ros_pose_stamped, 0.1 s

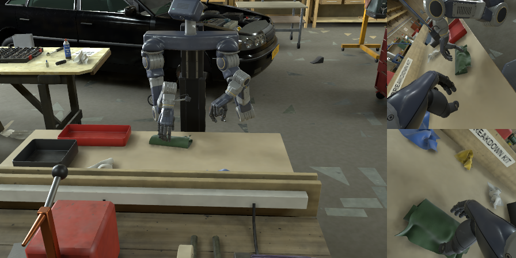R 394 -88 879, -21 3 -98, 97 -14 -21, 82, tips 15 -1 124, 21 96 125, 4 95 125, -12 96 122, -28 97 106. L 385 162 963, 9 2 -100, -27 96 0, 22, tips 15 -29 124, 24 -65 125, 6 -66 125, -10 -40 66, -22 -39 60. Base. Camera 2168 138 1744, -90 -5 -43, -5 100 -1
right_pose: {position: {x: 0.3936, y: -0.0881, z: 0.8785}, orientation: {x: -0.753, y: -0.650, z: 0.069, w: 0.080}}
right_gripper: {position: 0.0817}
right_thumb: {thumb_x: 0.0151, thumb_y: -0.0014, thumb_z: 0.1241}
right_index: {index_x: 0.0213, index_y: 0.0955, index_z: 0.1253}
right_middle: {middle_x: 0.0039, middle_y: 0.0950, middle_z: 0.1250}
right_ring: {ring_x: -0.0124, ring_y: 0.0957, ring_z: 0.1217}
right_little: {little_x: -0.0281, little_y: 0.0969, little_z: 0.1062}
left_pose: {position: {x: 0.3851, y: 0.1625, z: 0.9626}, orientation: {x: -0.135, y: 0.990, z: 0.005, w: 0.044}}
left_gripper: {position: 0.0217}
left_thumb: {thumb_x: 0.0149, thumb_y: -0.0287, thumb_z: 0.1244}
left_index: {index_x: 0.0239, index_y: -0.0652, index_z: 0.1252}
left_middle: {middle_x: 0.0062, middle_y: -0.0657, middle_z: 0.1254}
left_ring: {ring_x: -0.0101, ring_y: -0.0405, ring_z: 0.0658}
left_little: {little_x: -0.0216, little_y: -0.0388, little_z: 0.0595}
base: {forward: 0.0000, left: 0.0000, turn_left: 0.000}

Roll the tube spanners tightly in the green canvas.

right_pose: {position: {x: 0.3958, y: -0.0887, z: 0.8615}, orientation: {x: -0.753, y: -0.649, z: 0.068, w: 0.079}}
right_thumb: {thumb_x: 0.0153, thumb_y: -0.0015, thumb_z: 0.1241}
right_index: {index_x: 0.0213, index_y: 0.0956, index_z: 0.1252}
right_middle: {middle_x: 0.0039, middle_y: 0.0950, middle_z: 0.1249}
right_ring: {ring_x: -0.0124, ring_y: 0.0955, ring_z: 0.1217}
right_little: {little_x: -0.0281, little_y: 0.0969, little_z: 0.1065}
left_pose: {position: {x: 0.3852, y: 0.1626, z: 0.9626}, orientation: {x: -0.135, y: 0.990, z: 0.005, w: 0.044}}
left_gripper: {position: 0.0219}
left_thumb: {thumb_x: 0.0149, thumb_y: -0.0284, thumb_z: 0.1249}
left_index: {index_x: 0.0241, index_y: -0.0651, index_z: 0.1256}
left_middle: {middle_x: 0.0062, middle_y: -0.0657, middle_z: 0.1257}
left_little: {little_x: -0.0214, little_y: -0.0388, little_z: 0.0596}
base: {forward: 0.0000, left: 0.0002, turn_left: 0.000}
